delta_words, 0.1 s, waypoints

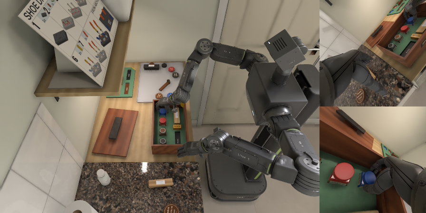R -14 1030 797, -6 100 3, -92 -7 39, 41, tips 14 13 104, 20 67 105, 5 67 105, -8 36 47, -18 35 43. L 113 898 446, 0 100 0, 97 0 -26, 81, tips 13 10 103, 18 -89 104, 3 -90 105, -11 -90 102, -24 -88 86. Base. Camera 1088, -2 78 63, 100 3 0

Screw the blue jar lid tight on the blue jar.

R up 15 ccw 26 tipleft 2 open 6t500497500i500502500m500502500r500499505l500499504 L right 0 B500500501
